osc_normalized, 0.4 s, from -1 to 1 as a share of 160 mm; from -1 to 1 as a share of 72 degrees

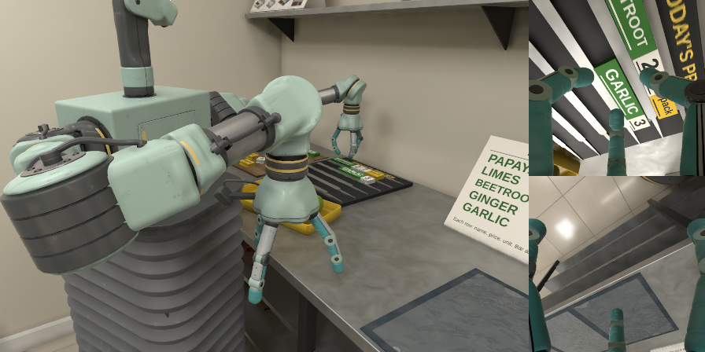R 442 -111 187, -1 0 -100, 0 100 0, 142, tips 0 -82 147, 71 41 147, -71 41 147. L 229 778 95, -1 1 -100, 40 91 0, 54, tips 0 35 147, 30 -18 147, -31 -18 147. Base. Camera 678 -549 523, -49 79 -36, 85 52 0

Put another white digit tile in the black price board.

[-0.012, 0.005, 0.006, 0.000, 0.000, 0.000, -1.00, 0.000, 0.000, 0.000, 0.000, 0.000, 0.000, 0.000, 0.000, 0.000, -0.010, 0.007, -0.003, 0.000, 0.000, 0.000, 0.24, 0.000, 0.000, 0.000, 0.000, 0.000, 0.000, 0.000, 0.000, 0.000, -0.307, 0.026, 0.153]
